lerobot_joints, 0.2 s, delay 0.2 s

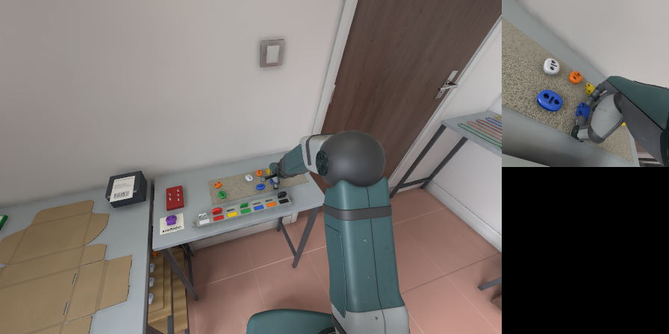R joints -14 37 104 1 1, 640 160 1, 1 1 -100, 97 23 1, 15, tips 18 25 106, 17 67 108, 7 44 69. Torso joints 507. Base. Head 7 44. Camera 21 183 683, 71 9 -69, 12 -99 0
{"j1.pos": -13.9, "j2.pos": 36.9, "j3.pos": 104.1, "j4.pos": 1.5, "j5.pos": 0.5, "grip.pos": 16, "thumb_x.pos": 17.7, "thumb_y.pos": 25.1, "thumb_z.pos": 106.4, "index_x.pos": 17.2, "index_y.pos": 66.8, "index_z.pos": 107.9, "middle_x.pos": 6.6, "middle_y.pos": 43.9, "middle_z.pos": 68.6, "t1.pos": 507.3, "forward.pos": 0.0, "left.pos": 0.0, "turn_left.pos": 0.0, "pan.pos": 7.1, "tilt.pos": 43.9}

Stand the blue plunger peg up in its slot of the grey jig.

{"j1.pos": -14.7, "j2.pos": 35.9, "j3.pos": 107.8, "j4.pos": -6.0, "j5.pos": -33.5, "grip.pos": 12, "thumb_x.pos": 17.1, "thumb_y.pos": 26.2, "thumb_z.pos": 106.2, "index_x.pos": 17.3, "index_y.pos": 63.4, "index_z.pos": 106.6, "middle_x.pos": 6.6, "middle_y.pos": 43.9, "middle_z.pos": 68.8, "t1.pos": 507.1, "forward.pos": 0.0, "left.pos": 0.0, "turn_left.pos": 0.0, "pan.pos": 7.2, "tilt.pos": 43.9}
